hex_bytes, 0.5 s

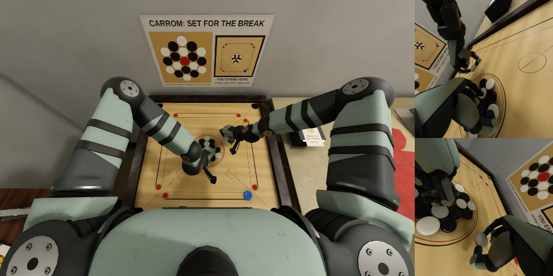R 93 658 341, 0 100 0, -63 0 78, 15, tips 14 20 90, 14 58 91, 6 38 54, -8 35 48. L 8 660 232, 0 100 1, -50 1 -87, 21, tips 14 -16 90, 14 -62 91, 6 -37 62, -8 -34 55. Base. Head 0 62. Camera 682, 0 88 47, 100 0 0

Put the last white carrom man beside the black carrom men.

92485D8277F87E697BFFA800800800800800800800800800800800800313A6F76D7E680A7E2BD1800800800800800800800800800800800800800800800800800
